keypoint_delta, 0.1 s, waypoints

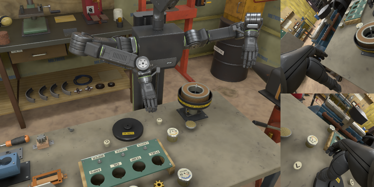R 56 711 917, 5 100 6, 28 4 -96, 56, tips 12 5 104, 17 73 106, 4 73 105, -11 74 102, -22 73 92. L 511 558 1075, -1 100 0, 18 0 98, 81, tips 13 7 104, 18 -86 105, 3 -86 105, -11 -86 102, -23 -84 88. Base. Camera 850, 0 57 82, 100 0 0

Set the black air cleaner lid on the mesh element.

R431520479499500498497500506t500499500m500500500r500500500l499503499 L500500499499500497501500506t500501499i500500500m500500500r500500500l499499500 B500500500
